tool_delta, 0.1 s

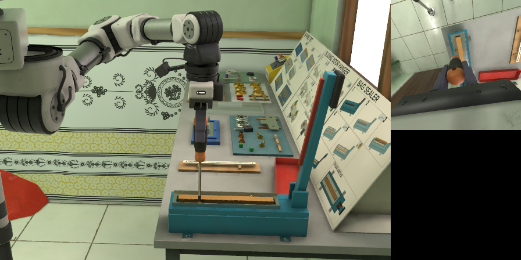R 15 364 938, 0 100 0, 2 0 100, 31. Base. Camera 1423, 0 36 93, 100 -1 0

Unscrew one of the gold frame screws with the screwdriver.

R500500506500500508490 B500500500
